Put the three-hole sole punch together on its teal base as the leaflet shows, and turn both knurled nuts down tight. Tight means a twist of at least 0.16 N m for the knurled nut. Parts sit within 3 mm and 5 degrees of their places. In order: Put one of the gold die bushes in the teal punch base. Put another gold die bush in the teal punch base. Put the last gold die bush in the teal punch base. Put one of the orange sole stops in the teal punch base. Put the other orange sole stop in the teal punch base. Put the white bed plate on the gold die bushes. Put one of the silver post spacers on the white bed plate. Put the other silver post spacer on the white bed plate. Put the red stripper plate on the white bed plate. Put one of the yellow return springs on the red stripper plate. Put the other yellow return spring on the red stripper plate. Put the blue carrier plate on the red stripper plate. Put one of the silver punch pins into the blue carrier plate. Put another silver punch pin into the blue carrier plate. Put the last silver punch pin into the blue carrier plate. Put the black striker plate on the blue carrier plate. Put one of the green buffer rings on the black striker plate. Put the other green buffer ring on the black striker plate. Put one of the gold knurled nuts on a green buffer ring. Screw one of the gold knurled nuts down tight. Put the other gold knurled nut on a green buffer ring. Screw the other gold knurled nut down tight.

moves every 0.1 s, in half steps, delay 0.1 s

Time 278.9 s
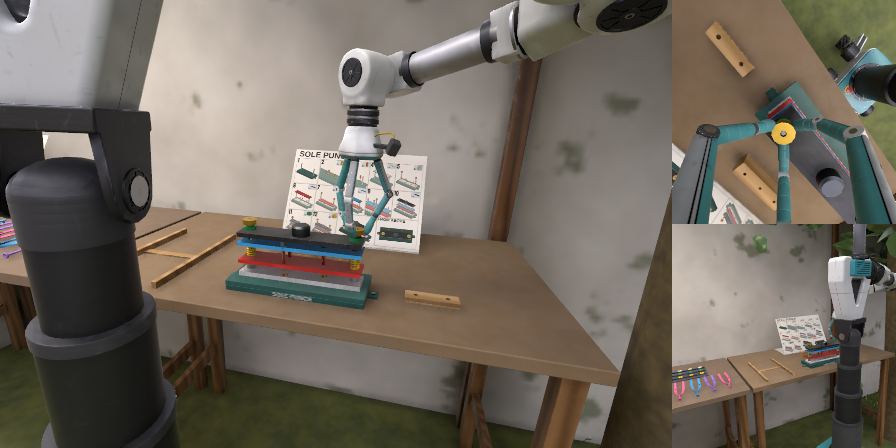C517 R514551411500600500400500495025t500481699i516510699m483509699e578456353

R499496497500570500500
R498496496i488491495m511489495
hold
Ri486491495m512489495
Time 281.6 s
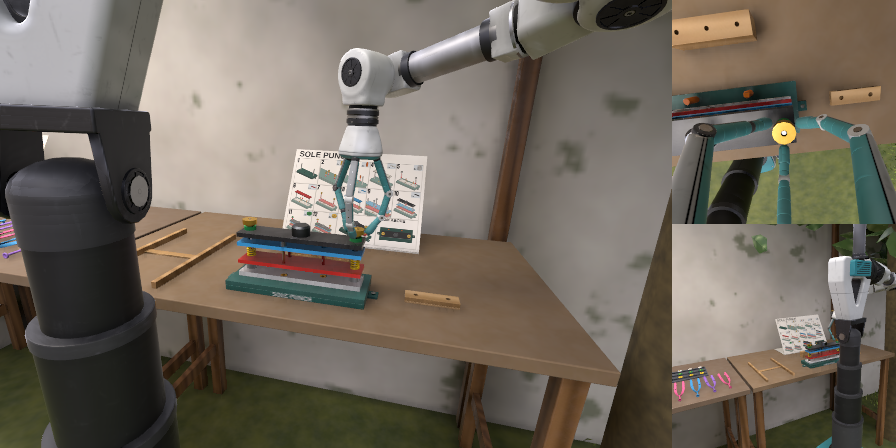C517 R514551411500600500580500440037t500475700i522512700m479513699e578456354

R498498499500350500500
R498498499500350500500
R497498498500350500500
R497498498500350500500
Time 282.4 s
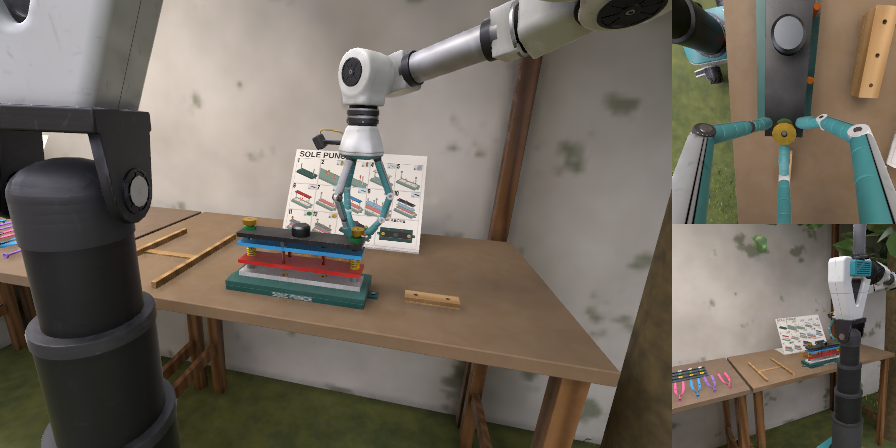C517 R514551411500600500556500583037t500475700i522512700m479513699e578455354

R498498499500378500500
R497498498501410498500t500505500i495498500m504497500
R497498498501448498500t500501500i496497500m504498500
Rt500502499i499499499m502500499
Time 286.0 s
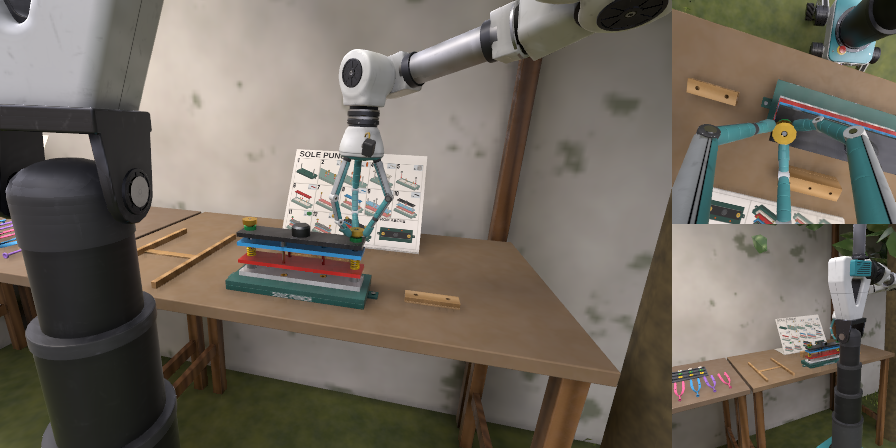C517 R515551411500600500410500544025t500481699i516510699m483509699e578456354

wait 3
R495496497
hold
hold
Rt500505499i492496498m507497498
Rt500501500i500500501m501500500
Rt500499500i501500500m499501500
R495496497500494500500t500499500i501501500m499501500
R495498497500470500500t500498499i502501499m499501499
R497498498500440500500t500498500i503502500m498501500
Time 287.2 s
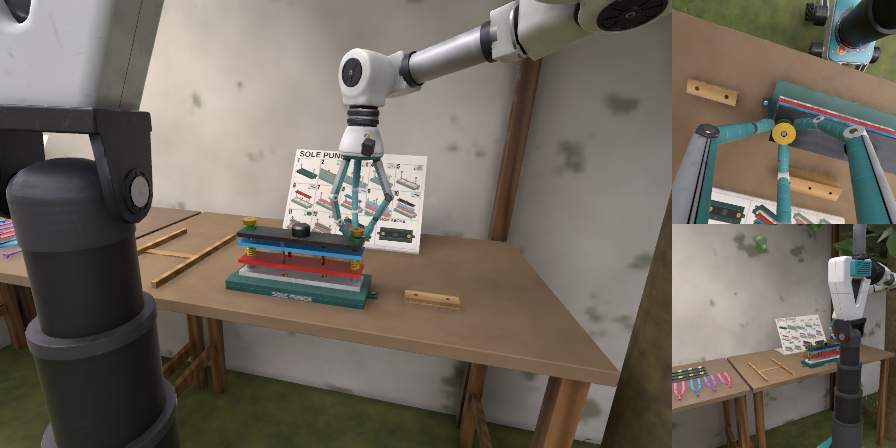C517 R514551411500600500410500544029t500479700i518511700m481510700e578456354

R497498498500404500500t500497500m498502500
R498498499501376498500t500498500i502501500
R498498499501360498500
R498498499501352498500
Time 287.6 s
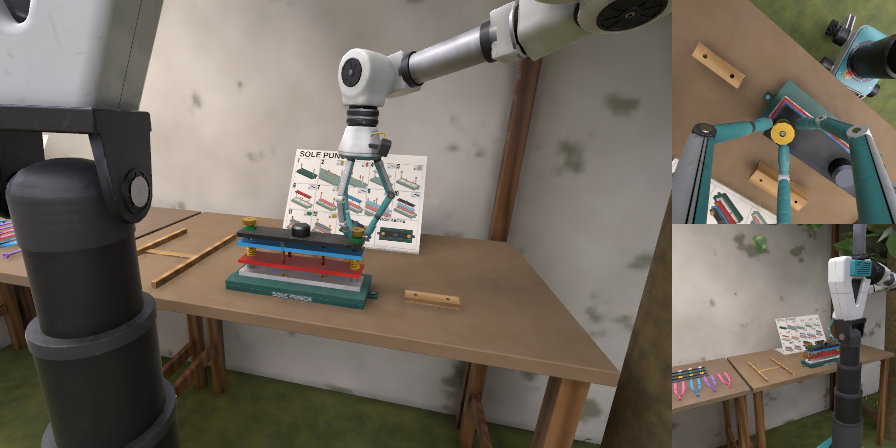C517 R514551411500600500401500489036t500476699i521512700m479512699e578456354

R497496498498350499500
R497496498498350499500
R497498498500350500500
R498498499500350500500
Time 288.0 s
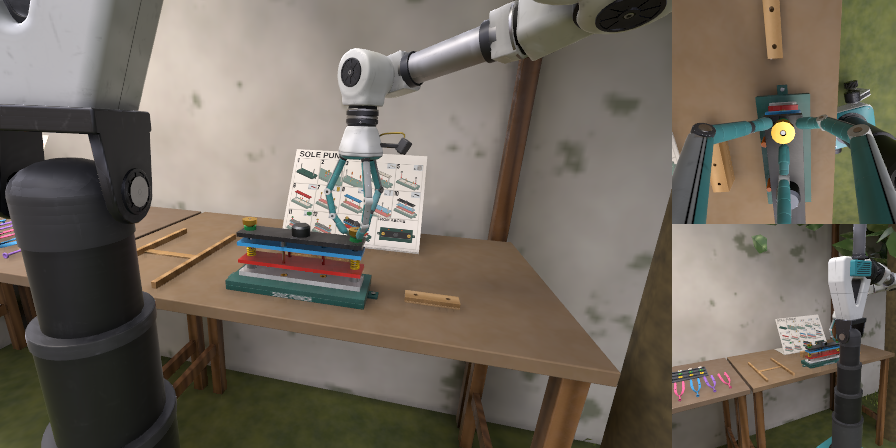C517 R514551411500600500435500424036t500476699i521513700m479512699e578456354

R499498497500350500500
R498498499500350500500
R497498498500350500500
R497498498500350500500
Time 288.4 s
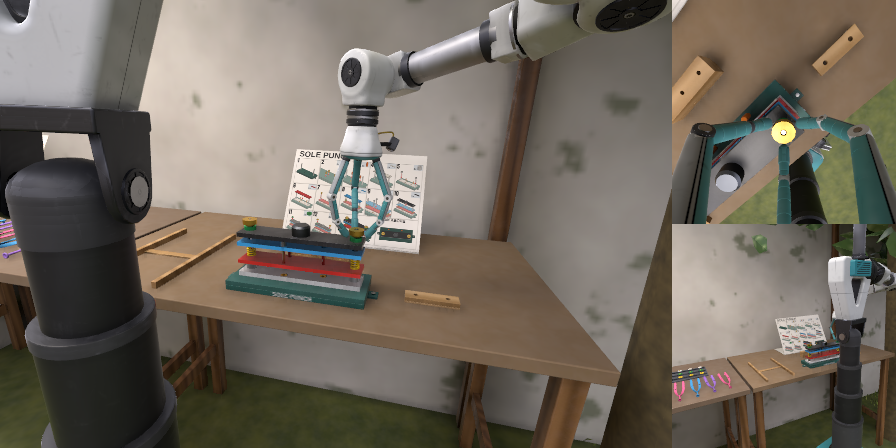C517 R514551411500600500516500401036t500476699i521513700m479512699e578456354

R497498498500348500500
R498498499500348500500
R498498499500350500500e504482498
R498496499500350500500
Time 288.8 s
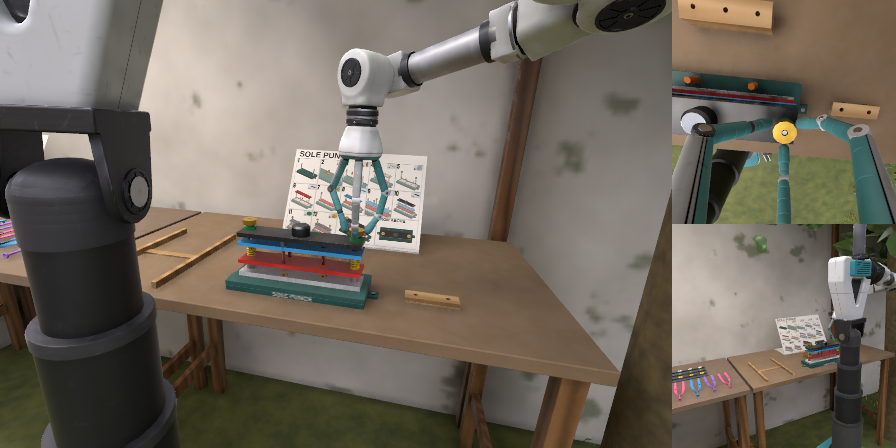C517 R514551411500600500586500449036t500476699i521513700m479512699e578456354

R497496498500350500500
R498498496500350500500
R498498496500350500500
R498498499500350500500
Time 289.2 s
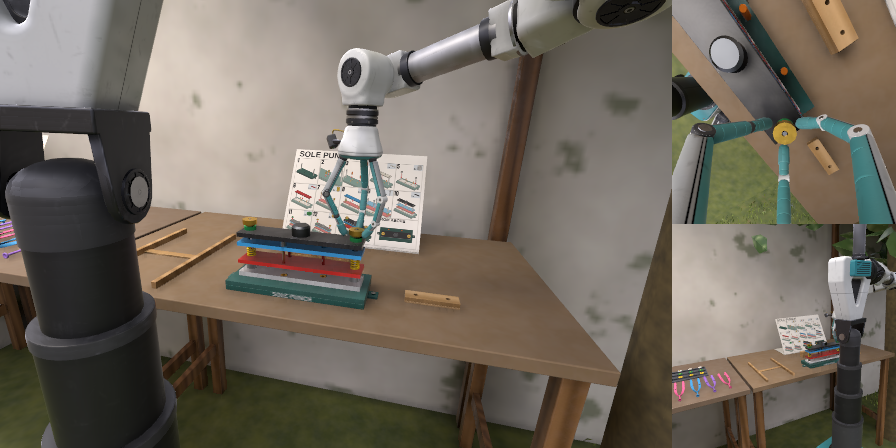C517 R514551411500600500591500542036t500476699i521513700m479512699e578455354

R497498498500348500500
R497498498500352500500t500502500i498498500m502499500
R497498498500368500500t500504500i496497500m504498500
R497498498500392500500t500504500i496497500m504498500
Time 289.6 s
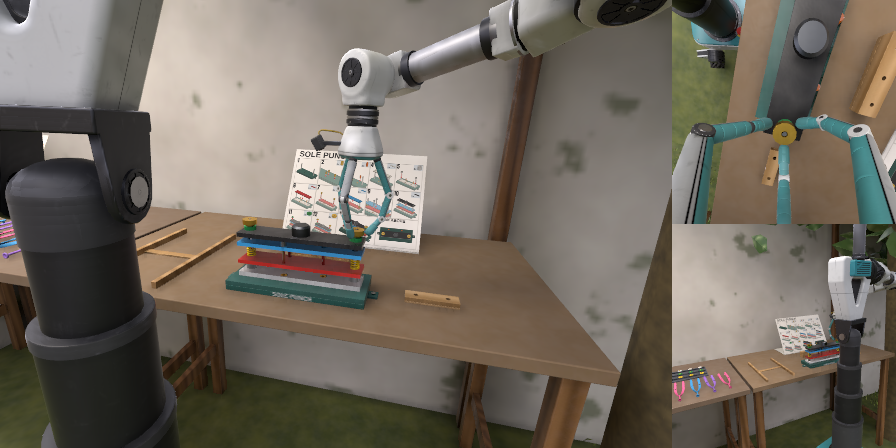C517 R514551411500600500527500596034t500477699i520512700m480512699e578454354

R498498499500430500500t500504500i496498500m504497500
Rt500504500i499500500m500500499
Rt500500501i499499499m502500499
Rt500507498i490494497m511495497
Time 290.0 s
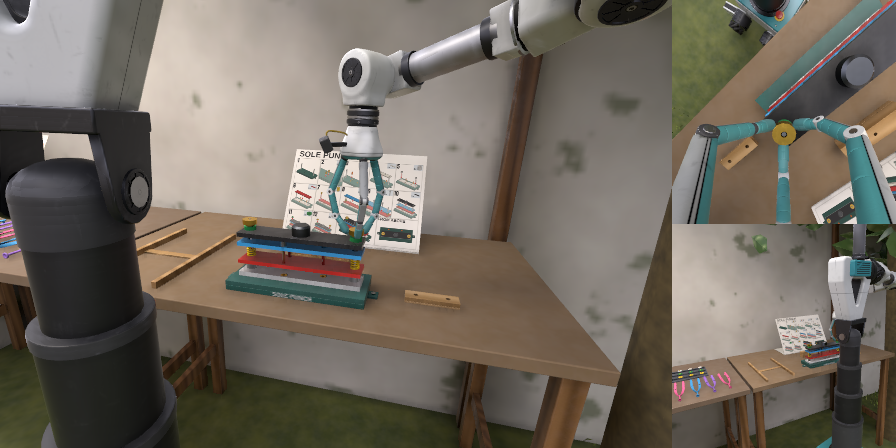C517 R514551411500600500489500599028t500480700i517510700m481510700e578454354

Rt500514495i481488493m520489493
Ri482490494m518490494
hold
R497496498501504498500t500512496
R497496498501526498500
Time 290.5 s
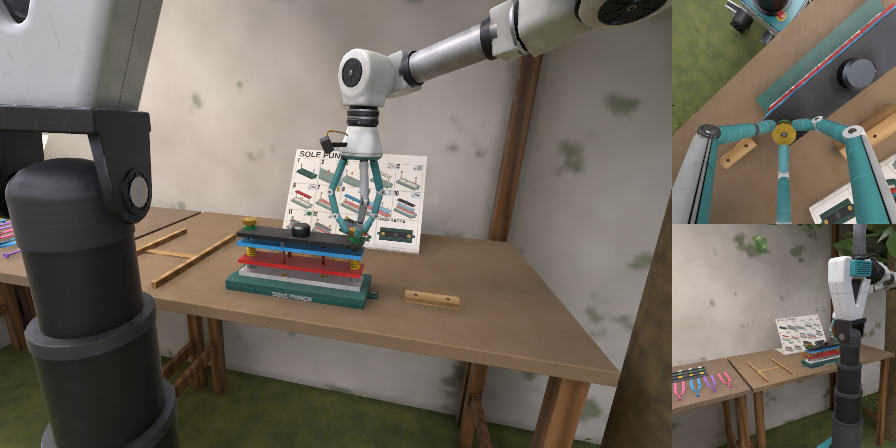C517 R514551411500600500488500599025t500482699i516509699m483510699e578454354

R497496498500556500500
R498496499500592500500
R498496499500618500500
R497498498500634500500
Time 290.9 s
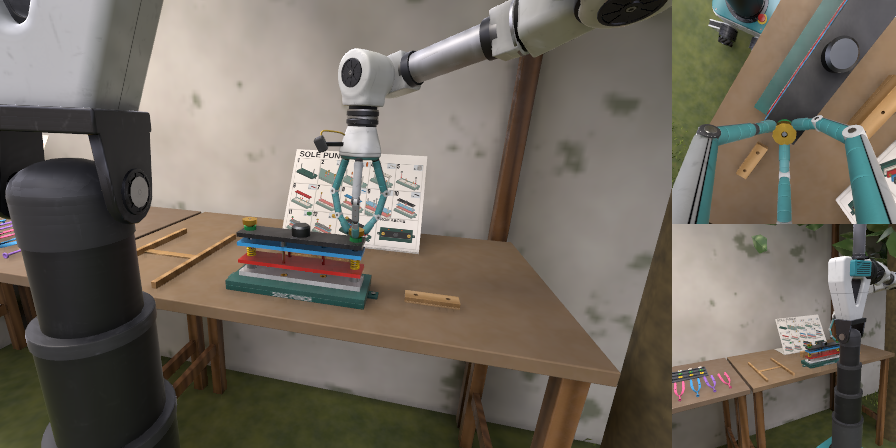C517 R514551411500600500523500597025t500482699i517508699m483510699e578455354

R497498498500640500500i481493493m516489494
R497496498500642500500
R498496496500644500500
R498496496500644500500
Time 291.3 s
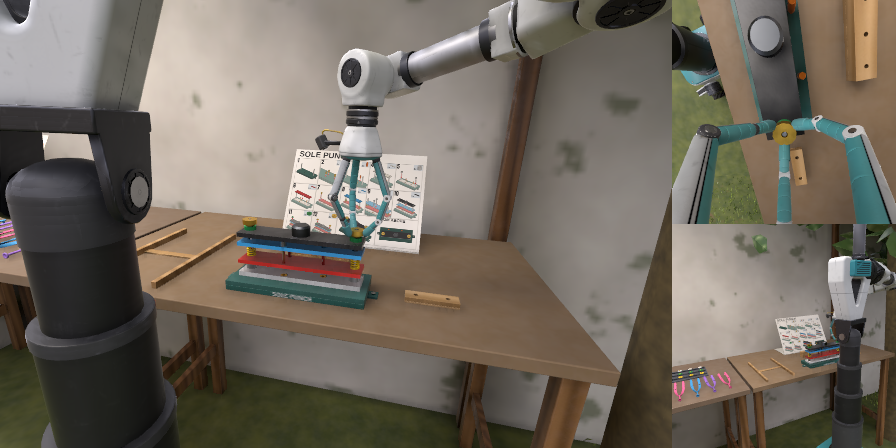C517 R514551411500600500586500552025t500482699i517509699m483510699e578455354

R498498496500644500500m515488494
R498498496500642500500t500514495i478492492m518486493
R498498496500642500500t500516495i476491491m520485492
R498496496500642500500t500518494i474489490m523484491
